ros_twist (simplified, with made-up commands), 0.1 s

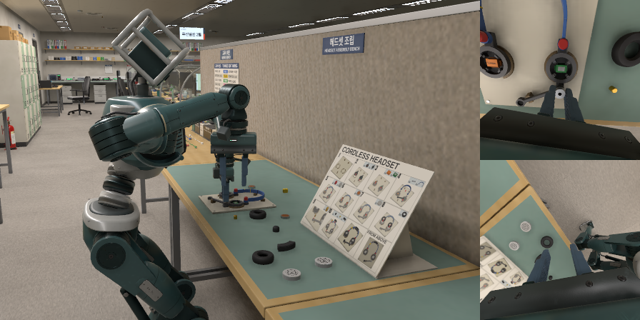R 198 -452 239, 0 0 -100, -94 35 0, 39. L 317 37 44, 0 -1 -100, -13 -99 1, 18. Base. Camera -121 -1472 517, 30 93 -21, 95 -31 0

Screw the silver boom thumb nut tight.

right_twist: {linear: {x: 0.000, y: 0.000, z: 0.000}, angular: {x: 0.00, y: 0.00, z: 0.00}}
right_gripper: {position: 0.039}
left_twist: {linear: {x: 0.000, y: 0.000, z: 0.000}, angular: {x: -0.02, y: -0.05, z: -2.06}}
left_gripper: {position: 0.009}
cmd_vel: {linear: {x: 0.000, y: 0.000}, angular: {z: 0.00}}
